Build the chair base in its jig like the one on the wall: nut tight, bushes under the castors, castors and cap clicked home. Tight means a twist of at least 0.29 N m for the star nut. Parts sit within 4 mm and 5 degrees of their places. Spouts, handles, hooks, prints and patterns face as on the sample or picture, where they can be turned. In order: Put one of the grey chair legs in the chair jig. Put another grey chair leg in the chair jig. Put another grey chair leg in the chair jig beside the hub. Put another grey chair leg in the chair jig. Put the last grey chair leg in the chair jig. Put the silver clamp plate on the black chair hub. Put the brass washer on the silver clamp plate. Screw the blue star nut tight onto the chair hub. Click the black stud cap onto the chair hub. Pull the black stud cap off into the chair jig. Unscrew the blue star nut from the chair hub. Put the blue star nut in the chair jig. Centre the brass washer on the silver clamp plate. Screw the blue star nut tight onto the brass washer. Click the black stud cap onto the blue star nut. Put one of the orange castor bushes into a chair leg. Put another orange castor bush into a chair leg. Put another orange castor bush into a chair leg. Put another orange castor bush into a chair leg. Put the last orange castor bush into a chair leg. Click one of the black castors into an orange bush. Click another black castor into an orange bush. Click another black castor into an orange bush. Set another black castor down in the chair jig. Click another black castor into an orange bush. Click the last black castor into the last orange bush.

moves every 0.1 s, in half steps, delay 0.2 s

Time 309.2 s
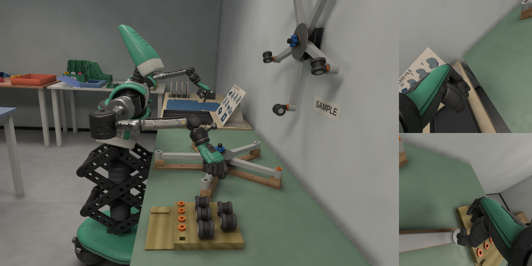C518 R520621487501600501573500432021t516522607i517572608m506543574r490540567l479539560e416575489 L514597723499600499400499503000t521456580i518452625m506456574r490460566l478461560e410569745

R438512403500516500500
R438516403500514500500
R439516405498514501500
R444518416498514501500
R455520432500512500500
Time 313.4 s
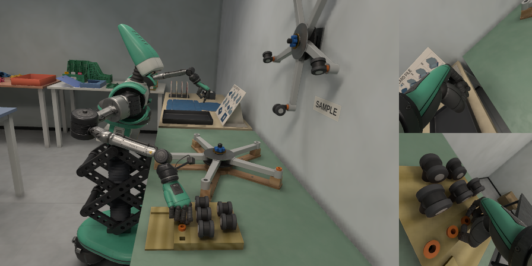C518 R492641445501600500556499417010t518529606i518564608m506544567r490540560l479540554e399578493 L514597723499600499400499503000t521456580i518452625m506456574r490460566l478461560e410569745

R504420513500496500500
R515418535500490500500m500501498r499501499l500501499
R529432562500482500500
R537454583500476500500e508504498
R543472596500472500500m500501499r500501499l500501499
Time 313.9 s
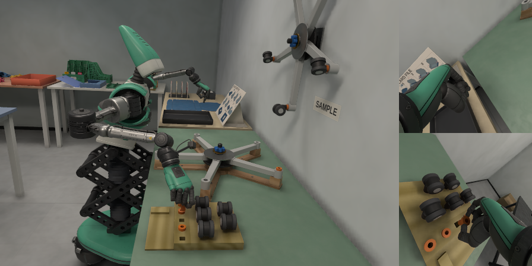C518 R492628447501600499557499418010t518529606i518564608m506544565r490541557l479540552e397577493 L514597723499600499400499503000t521456580i518452625m506456574r490460566l478461560e410570745

R544482600500470500500
R542490602501470502500
R544494602502470501500
R540498595502472499500
R537502583502476499500e531504491
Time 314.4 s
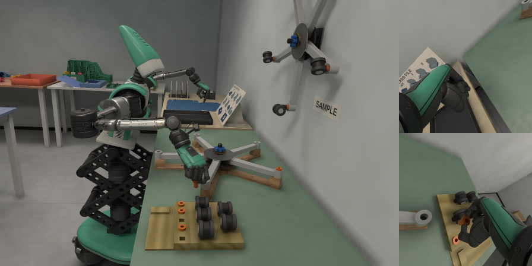C518 R504618471500600499576499435011t518529606i518564608m506545562r490542556l478541551e400576492 L514597723499600499400499503000t521456580i518452625m506456574r490460566l478461560e410570745

R526508561500482500500
R516510535
R505516515502496499500
hold
hold
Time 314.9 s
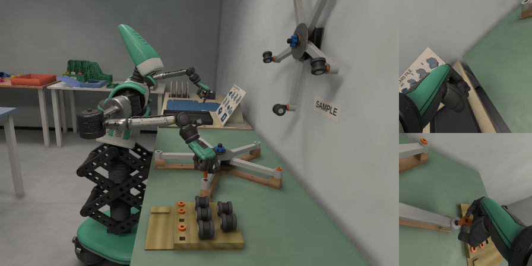C518 R512619490500600499586499449011t518529606i518564608m506545562r490542556l478541551e407576490 L514597723499600499400499503000t521456580i518452625m506456574r490460566l478461560e410569745

hold
hold
hold
R500500500496500501500
R500502500494500502500
R502502501494500502500
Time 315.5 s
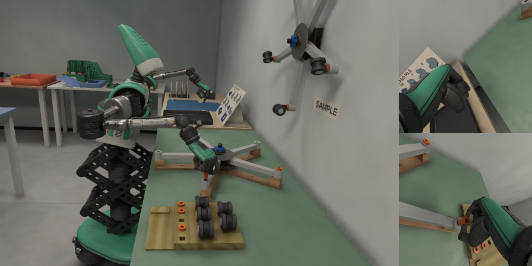C518 R512620490501600500586499450011t518529606i518564608m506545562r490542556l478541551e406576490 L514597723499600499400499503000t521456580i518452625m506456574r490460566l478461560e410569745

R502502501496500501500
R500506500
R500510500498500501500
R500512500
R500510500
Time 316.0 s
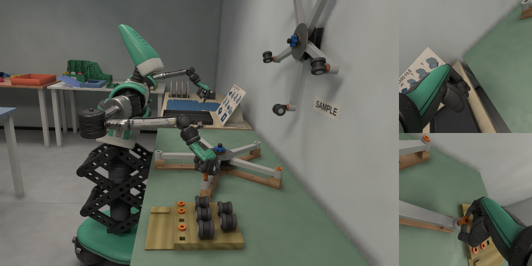C518 R513621490500600496586498450011t518529606i518564608m506545562r490542556l478541551e407575490 L514597723499600499400499503000t521456580i518452625m506456574r490460566l478461560e410569745

R498506501
hold
hold
R500500500t500506498i501492497r500501500
R500498500t500502499i500497499
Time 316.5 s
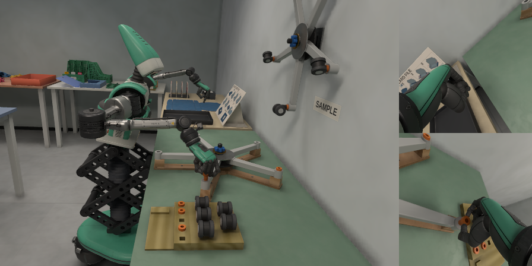C518 R513623490500600496586498450011t518529606i518564608m506545562r490542556l478541551e408575490 L514597723499600499400499503000t521456580i518452625m506456574r490460566l478461560e410569745

Rt500499500i500501500r500499500
Rt500498500r500499500
R499494498502500499500t500498500i500502500
R499488498504500499500t500497500i500502500
R498484499506500498500t500496500i500504500
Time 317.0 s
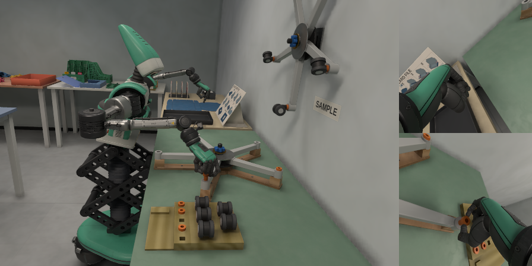C518 R513622490499600496587498450013t518527607i518566608m506545562r490542556l478541551e408575490 L514597723499600499400499503000t521456580i518452625m506456574r490460566l478461560e410569745

R498486501506500498500t499498500m500499503r500499502l500499501
R500492500i499502499m500499506r500499506l500499503
Rl501497504
Rm500500506l501499506
Rm500500505r500500502l500500504
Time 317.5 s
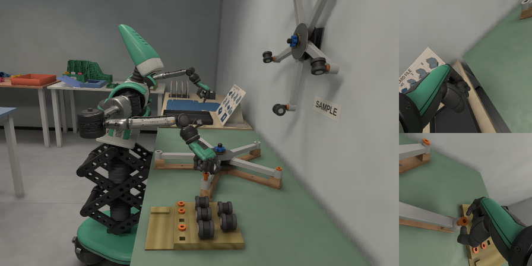C518 R512620490501600500587499450018t517524607i517570608m506544567r490541560l478540553e407575490 L514597723499600499400499503000t521456580i518452625m506456574r490460566l478461560e410569745

Rt500503500i500497500m500499505r500500504l500500504
Rt501509500i501492500
Rt501508499i501497499
Rt501512495i502489495m500500499r500500499l501501499
Rt500499500i500496500m500500501r500500501l500500501
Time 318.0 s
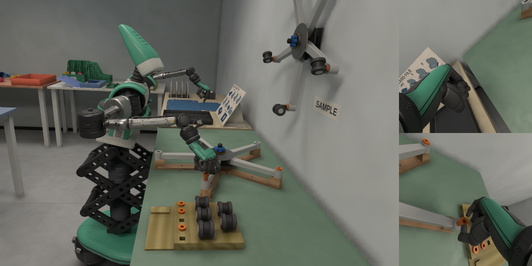C518 R513620490501600500587499450012t517528607i517567608m506543573r490541565l478539559e407575490 L514597723499600499400499503000t521456580i518452625m506456574r490460566l478461560e410569745

Rt500497501i500497502l500500501
Rt500497503i500500503
Rt500502501i500499501
Rt501511495i502489494m500501498r500500498l500500498
Rt500502500i500499500m500501500r500499500l501500500
